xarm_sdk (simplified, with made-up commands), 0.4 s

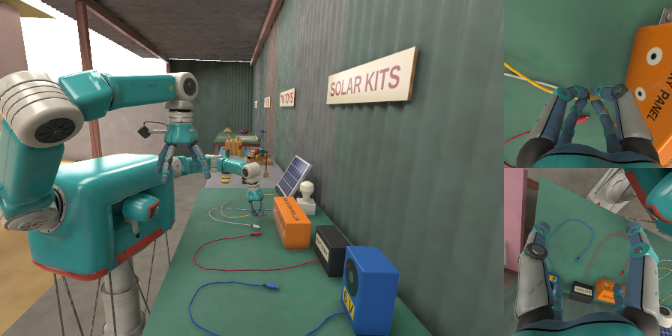R 333 -81 381, 0 0 -100, 0 100 0, 126, tips 0 -73 123, 72 0 123, 0 72 123, -72 0 123. L 386 464 59, 15 5 -99, 40 91 11, 11, tips 0 14 122, 9 0 122, 0 -10 122, -16 0 123. Base. Camera 705 -660 545, -29 93 -22, 95 30 2
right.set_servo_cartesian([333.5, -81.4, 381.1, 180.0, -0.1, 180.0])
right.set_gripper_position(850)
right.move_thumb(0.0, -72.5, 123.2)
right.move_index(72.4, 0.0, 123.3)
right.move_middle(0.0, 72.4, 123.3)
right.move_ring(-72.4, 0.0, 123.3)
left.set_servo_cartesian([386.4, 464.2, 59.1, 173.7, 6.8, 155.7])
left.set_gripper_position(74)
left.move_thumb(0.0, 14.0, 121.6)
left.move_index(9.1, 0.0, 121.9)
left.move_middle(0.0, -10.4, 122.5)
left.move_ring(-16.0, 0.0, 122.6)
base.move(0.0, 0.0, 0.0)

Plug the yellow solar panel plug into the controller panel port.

right.set_servo_cartesian([332.9, -81.1, 381.3, 180.0, 0.0, 180.0])
left.set_servo_cartesian([392.5, 456.3, 58.8, 173.6, 7.4, 155.4])
left.set_gripper_position(0)
left.move_thumb(0.0, -7.5, 107.9)
left.move_index(-20.9, 0.0, 97.9)
left.move_middle(0.0, 20.7, 97.5)
left.move_ring(15.4, 0.0, 98.8)
base.move(-0.1, 0.0, 0.0)
